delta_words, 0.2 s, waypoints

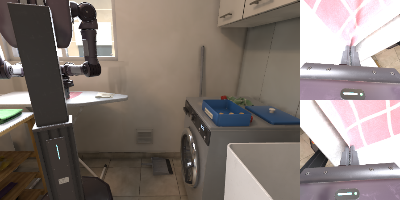R -648 347 1202, 0 100 0, 39 0 92, 2. L -870 347 1185, 0 100 0, 76 0 -65, 2. Base. Camera 407, 0 30 95, 100 0 0

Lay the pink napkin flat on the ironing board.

R right 1 down 12 near 14 tipnear 1 close 2 L down 14 near 15 tipaway 0 open 2 B500500500
